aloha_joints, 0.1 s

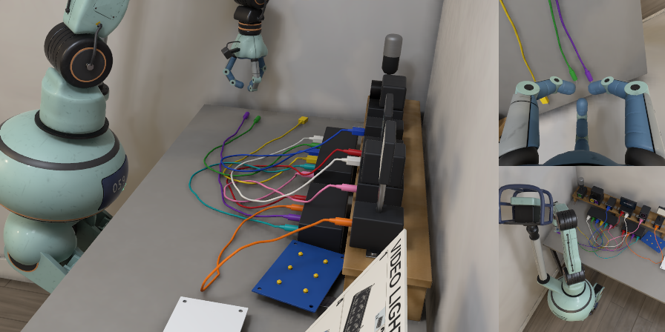R joints -47 16 114 -12 44 -68, 279 313 94, 0 0 -100, -55 84 0, 22, tips 0 -19 133, 16 10 133, -17 10 133. Torso joints 180. Base. Camera 602 -1222 652, -18 88 -45, 98 22 3
[-0.821, 0.277, 1.988, -0.206, 0.760, -1.189, 0.16, 0.000, -0.019, 0.133, 0.016, 0.010, 0.133, -0.017, 0.010, 0.133, 0.180, 0.000, 0.000, 0.000]

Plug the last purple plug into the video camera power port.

[-0.813, 0.302, 2.001, -0.213, 0.722, -1.164, 0.16, 0.000, -0.020, 0.132, 0.017, 0.010, 0.133, -0.017, 0.010, 0.133, 0.180, 0.000, 0.000, 0.000]
